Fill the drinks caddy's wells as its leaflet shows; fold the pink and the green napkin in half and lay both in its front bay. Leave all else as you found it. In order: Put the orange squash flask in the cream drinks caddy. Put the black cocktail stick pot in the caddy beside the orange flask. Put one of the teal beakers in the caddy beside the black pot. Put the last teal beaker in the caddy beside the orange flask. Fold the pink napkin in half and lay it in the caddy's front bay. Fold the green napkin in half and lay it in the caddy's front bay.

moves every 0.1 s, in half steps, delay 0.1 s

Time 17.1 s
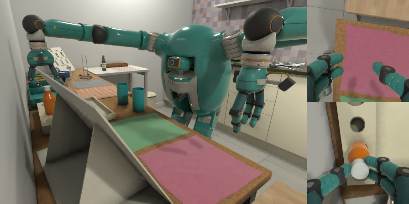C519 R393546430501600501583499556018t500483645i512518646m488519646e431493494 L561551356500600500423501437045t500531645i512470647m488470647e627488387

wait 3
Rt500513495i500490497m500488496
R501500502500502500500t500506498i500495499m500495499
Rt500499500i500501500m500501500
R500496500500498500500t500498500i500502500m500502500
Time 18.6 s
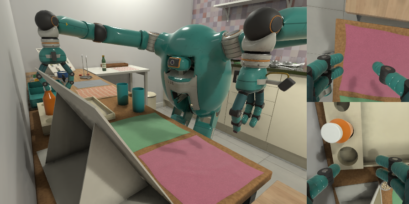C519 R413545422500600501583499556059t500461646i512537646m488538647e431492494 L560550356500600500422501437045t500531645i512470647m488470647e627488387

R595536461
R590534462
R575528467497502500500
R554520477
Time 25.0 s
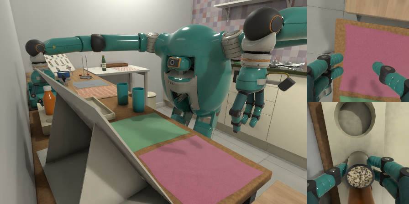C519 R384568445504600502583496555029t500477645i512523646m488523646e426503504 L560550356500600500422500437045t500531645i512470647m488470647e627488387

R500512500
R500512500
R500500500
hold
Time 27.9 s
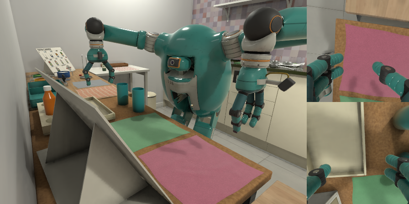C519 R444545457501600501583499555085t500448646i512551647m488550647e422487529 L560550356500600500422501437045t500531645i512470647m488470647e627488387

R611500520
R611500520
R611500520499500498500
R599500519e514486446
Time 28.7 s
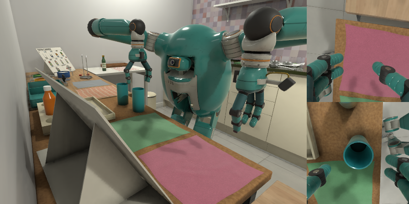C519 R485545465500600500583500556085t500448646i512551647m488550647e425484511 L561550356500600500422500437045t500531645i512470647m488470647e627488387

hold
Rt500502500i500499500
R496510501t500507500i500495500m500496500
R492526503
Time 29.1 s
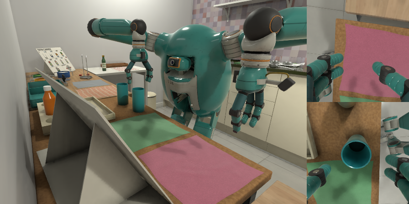C519 R485545465500600500583500556085t500449646i512551647m488550647e425484511 L560550356500600500422500437045t500531645i512470647m488470647e627488387

R492544506t500504500i500495500m500496500
R493556505i500495500m500495500
R497556502i500495500m500495500
R498548501t500501500i500495500m500495500
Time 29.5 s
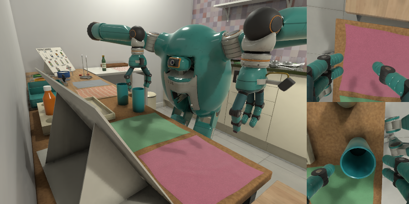C519 R484553466500600500583500556074t500454646i512545647m488546647e424489512 L560550356500600500422500437045t500531645i512470647m488470647e627488387

R500532500t500502500i500495500m500495500
R500514500500502500500t500503500i500495500m500495500
Rt500504500i500495500m500495500
R500500500500500500500t500505500i500495500m500495500
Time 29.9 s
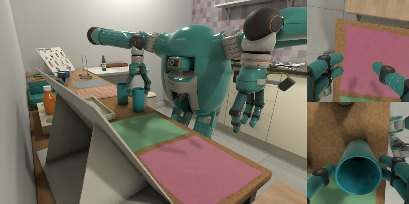C519 R484560466500600500583500555067t500456646i512540647m488540647e424494511 L560550356500600500422500437045t500531645i512470647m488470647e627488387

R500500500500498500500t500505500i500495500m500495500
Rt500505500i500495500m500495500
Rt500505500i500495500m500495500
Rt500501500i500499500m500499500
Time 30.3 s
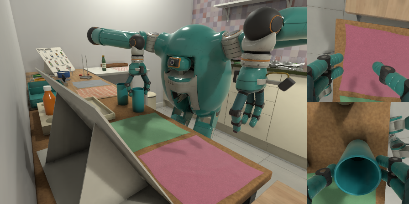C519 R484560466500600500583500556057t500461646i512535647m488535647e424494511 L561550356500600500423500437045t500531645i512470647m488470647e627488387

R496486501t500507499i500495499m500495499
R488464501t500513497i500490498m500490498
R462454505t500518496i500486497m500487497
R429458510
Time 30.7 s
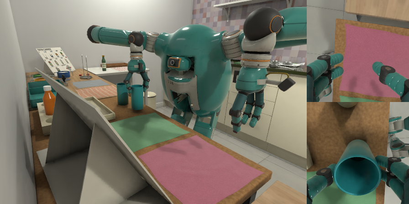C519 R482556466500600500583500556055t500462645i512534647m488534647e423492513 L560550356500600500422500437045t500531645i512470647m488470647e627488387

R405472515t500518496i500485497m500486497
R394484515e495482594
R391490515
R393490514t500517497
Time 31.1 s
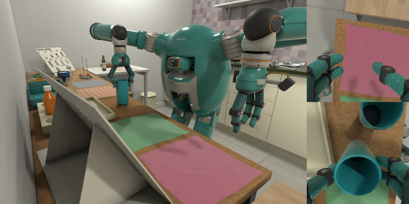C519 R461550469501600500583500556054t500463645i512534647m488534646e421487531 L560550356500600500422500437045t500531645i512470647m488470647e627488387

R393492514
R393492511
R392492507
R393492501
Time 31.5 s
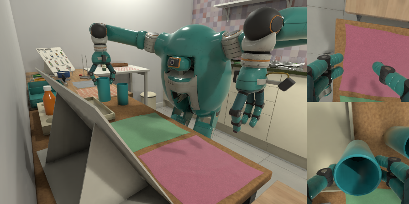C519 R437549471501600500583499556054t500463645i512534647m488534646e422486544 L560550356500600500422500437045t500531645i512470647m488470647e627488387

R392492495
R393492489
R395492483e495504472
R396494480e494504460
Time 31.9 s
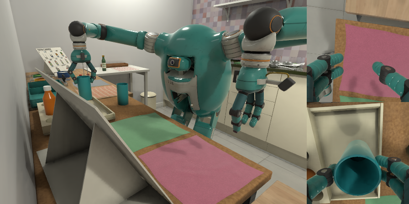C519 R414547470501600500583499556054t500463645i512534647m488534646e422487545 L560550356500600500423500437045t500531645i512470647m488470647e627488387

R395492475e494510453
R395492475e496512445
R397494474e498514433
R400496475e501508421
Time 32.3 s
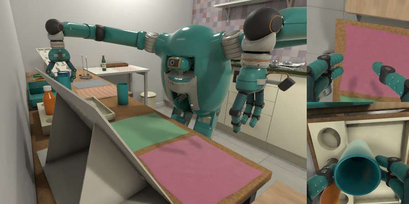C519 R391545464501600500583499556054t500463645i512534647m488534646e421489535 L560550356500600500422500437045t500531645i512470647m488470647e627488387

R415506479e505510423
R438514485e507516439
R464518491
R485510493500502503500
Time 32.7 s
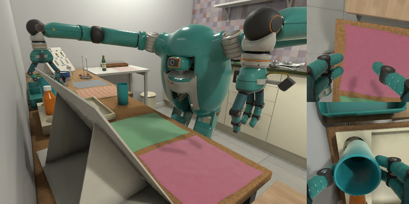C519 R375547461501600500583499556054t500463645i512534647m488534646e422492519 L560550356500600500422500437045t500531645i512470647m488470647e627488387

hold
hold
hold
R500502500
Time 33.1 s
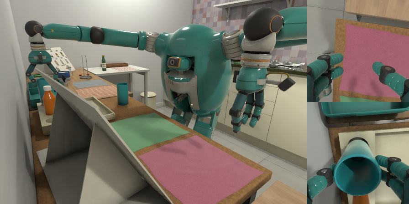C519 R374548460500600500583500555054t500463645i512534647m488534646e422493517 L560550356500600500422500437045t500531645i512470647m488470647e627488387

R500506503501500502500
R499508506
R498510504501500502500
R498512501
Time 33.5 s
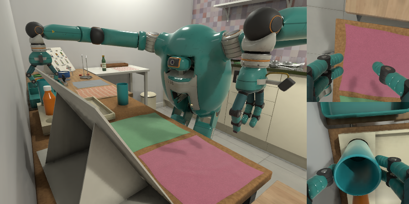C519 R373549461499600500583500555054t500463645i512534647m488534646e422494518 L560550356500600500422500437045t500531645i512470647m488470647e627488387

R502512499
R502510499
R500510500
R500510500
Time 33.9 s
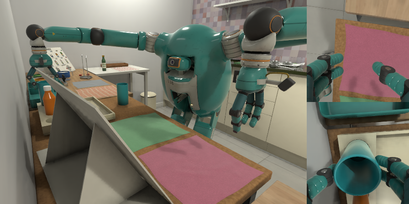C519 R373552461499600501583500555054t500463645i512534647m488534646e422495518 L560550356500600500422500437045t500531645i512470647m488470647e627488387

R500510500
R500510500
R500512500
R500512500
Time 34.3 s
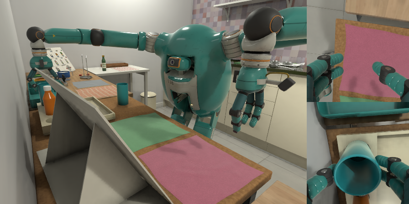C519 R373554460499600501583500555054t500463645i512534647m488534646e422496518 L560550356500600500422500437045t500531645i512470647m488470647e627488387

R500512500
R500510500
R500510500
R500510500
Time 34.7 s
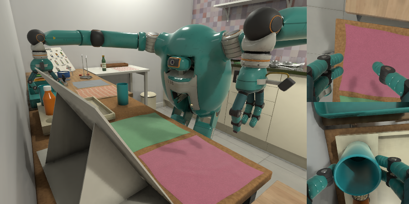C519 R373557461499600501583500555054t500463645i512534647m488534646e422497518 L560550356500600500422500437045t500531645i512470647m488470647e627488387

R500510500
R500512500
R500512500
R500500500
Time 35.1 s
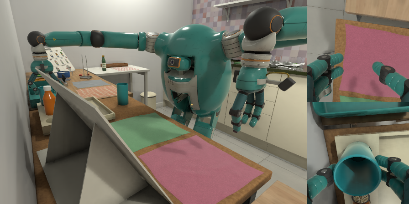C519 R373559460499600500583501555054t500463645i512534646m488533646e422498518 L561550356500600500422500437045t500531645i512470647m488470647e627488387

hold
R500500500
hold
hold
hold
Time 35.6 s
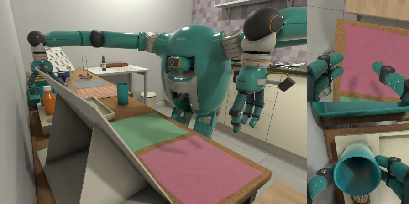C519 R373558460499600501583500555054t500462645i512534646m488533646e422498518 L560550356500600500422500437045t500531645i512470647m488470647e627488387

Rt500514498i500490499m500490499
Rt500505500i500496500m500497500
Rt500499500i500501500m500501500
R500498500t500498500i500502500m500502500
R500478500t500497500i500503500m500503500
R504456499t500496500i500504500m500504500
R525444504t500488500i500513500m500513500
R550448509i500514500m500514500
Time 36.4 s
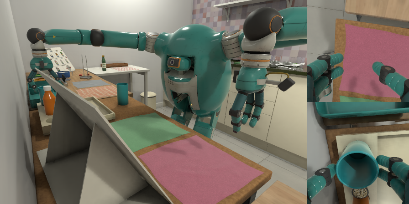C519 R374554460499600501583501555061t500459646i512537647m488537647e422496519 L560550356500600500422500437045t500531645i512470647m488470647e627488387

R575464513500496500500m500512500
R596484516499494498500
R606496519499494498500
R606498519500494497500
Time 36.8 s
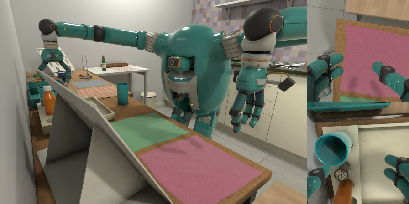C519 R389546463498600500582501557084t500448646i512550647m488550647e421490532 L560550356500600500422500437045t500531645i512470647m488470647e627488387

R605498517500494497500
R605498517500494497500
R605498517500496497500
R605500517500496497500
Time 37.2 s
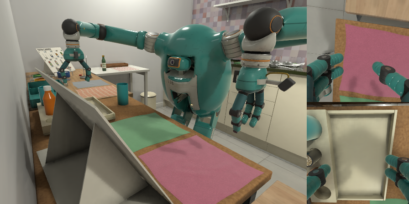C519 R415545468499600500579501561085t500448646i512550647m488551647e422487544 L560550356500600500422500437045t500531645i512470647m488470647e627488387

R605500517500494497500
R605498517500494497500e502486510
R605498517500496497500e501486502
R599498516500496497500e500492493
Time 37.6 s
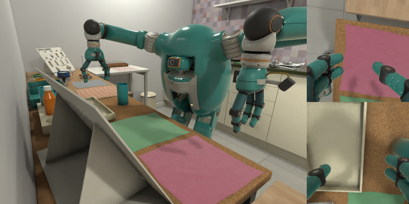C519 R435545472499600500577501564085t500448646i512550647m488551647e423485547 L560550356500600500422500437045t500531645i512470647m488470647e627488387

R585500514500496497500e498496490
R563498510499496498500
R533500506
hold
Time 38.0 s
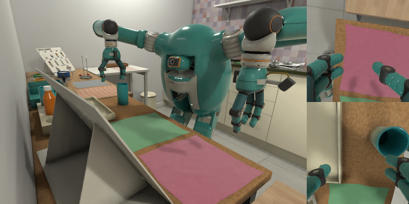C519 R453544476499600500575501566085t500448646i512551647m488551647e423484545 L561550356500600500422501437045t500531645i512470647m488470647e627487387

R500500500
hold
B500500499
B496504489
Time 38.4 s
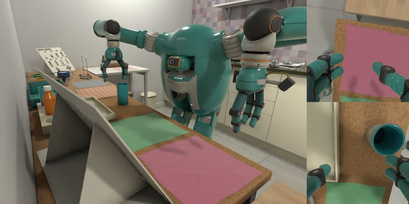C519 R454544476500600500575500566085t500448646i512551647m488551647e423484545 L560550356500600500422501437045t500531645i512470647m488470647e627487387

B489510472
B483516458
B482517456
B486513465
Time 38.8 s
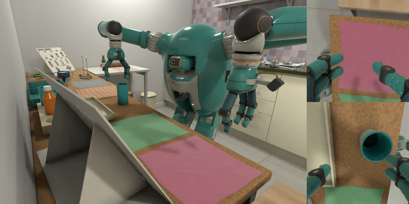C519 R457545484500600500580500560085t500448646i512551647m488551647e431484555 L554550356501600500418501443045t500531645i512470647m488470647e623487383

B494506483
hold
hold
hold
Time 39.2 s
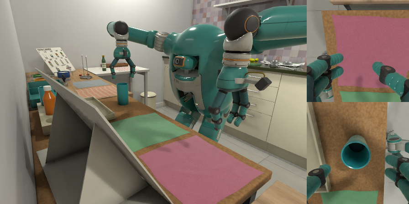C519 R461544491500600500583500555085t500448646i512551647m488551647e440484564 L550550358500600500415501448045t500531645i512470647m488470647e620487379

hold
hold
hold
R497518502t500506500i500497500m500497500
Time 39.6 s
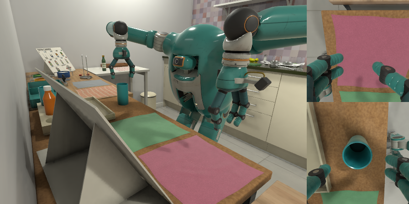C519 R461544491500600500583500555085t500448646i512551647m488551647e439484564 L550550358500600500415500448045t500531645i512470647m488470647e620487380

R496538505t500508500i500495500m500495500
R498552504t500507500
R498558501t500502500i500495500m500495500
R498554501i500495500m500495500
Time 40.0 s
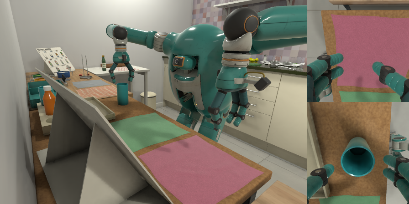C519 R460551492500600500583500555075t500455646i512547647m488547647e439486564 L550550358500600500415500448045t500531645i512470647m488470647e620487380

R501542502i500495500m500495500
R501524502500500500500t500501500i500495500m500495500
R500508500t500503500i500495500m500495500
Rt500504500i500495500m500495500
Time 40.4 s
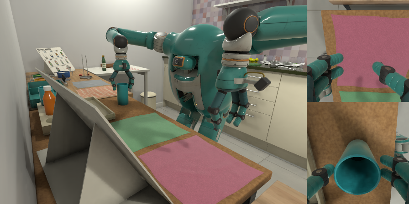C519 R460561492500600500583500555069t500455646i512541647m488541647e438491563 L550550358500600500415500448045t500531645i512470647m488470647e620487380

Rt500505500i500495500m500495500
Rt500505500i500495500m500495500
Rt500505500i500495500m500495500
Rt500505500i500495500m500495500
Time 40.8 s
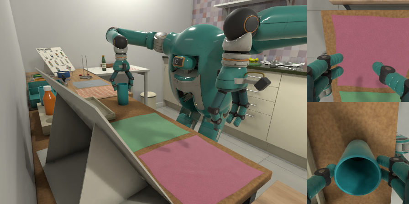C519 R460561492500600500583500555060t500459646i512536647m488537647e438490563 L550550358500600500415500448045t500531645i512470647m488470647e620487380

R500496500t500500499i500495500m500499500
R500478500t500506499i500496499m500496499
R500458500t500513498i500492499m500491499
R502448499t500519497i500489498m500487498
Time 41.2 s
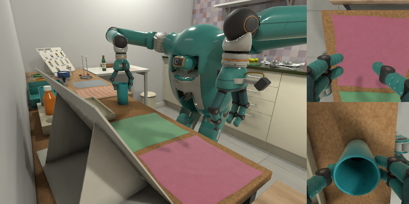C519 R460559492500600500583500555057t500460645i512533647m488535647e438490563 L550550358500600500415501448045t500531645i512470647m488470647e620487380

R500452500i500488498
R500470500t500518496i500486497m500486497
Rm500485497
hold
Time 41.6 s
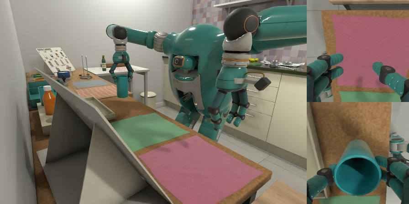C519 R460549492500600500583500555054t500463645i512533647m488534647e439486564 L550550358500600500415500448045t500531645i512470647m488470647e620487380

R500500500
B501500500
B508505500
B520513500
B532521501
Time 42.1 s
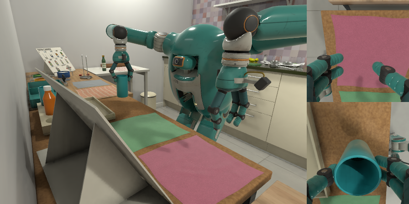C519 R460549491500600499583500555054t500463645i512533647m488534647e438486560 L549550356500600500415500448045t500531645i512470647m488470647e619487375

B538525501
B536524500
B526518500
B513508500
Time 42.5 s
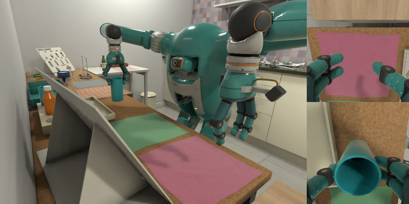C519 R455550473500600500583500555054t500463645i512533647m488534647e434486546 L545551338501600500415501448045t500531645i512470647m488470647e616487361

hold
hold
hold
hold
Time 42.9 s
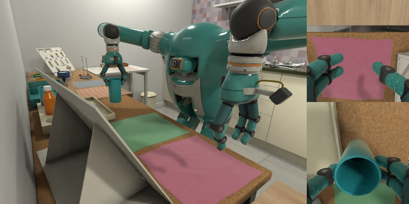C519 R455549470500600500583500555054t500463645i512533647m488534647e433486542 L544550336500600500415500448045t500531645i512470647m488470647e615487357

hold
hold
hold
R486498483
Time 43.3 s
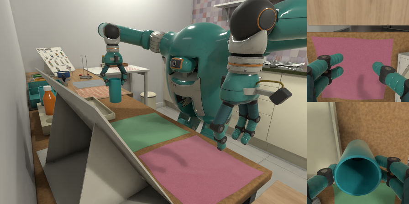C519 R455549470500600500583500555054t500463645i512533647m488534647e433486542 L544550335500600500415500448045t500531645i512470647m488470647e615487358

R468496464
R452494445
R442494433
R435494428
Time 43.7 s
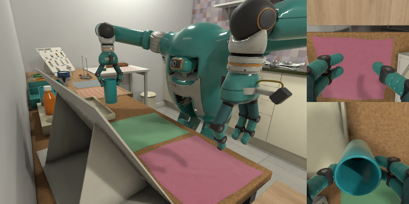C519 R449549463500600500583500555054t500463645i512533647m488534647e432488536 L544550335500600500415500448045t500531645i512470647m488470647e615487358

R434492426
R434492426e495504433
R434492426
R434492426
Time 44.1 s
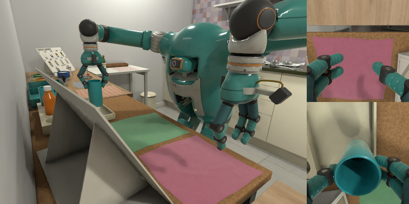C519 R435547447501600500583499555054t500463645i512533647m488534647e429491522 L544550335501600500415500448045t500531645i512470647m488470647e615487358

R434494426
R433494425
R433494428
R435496428
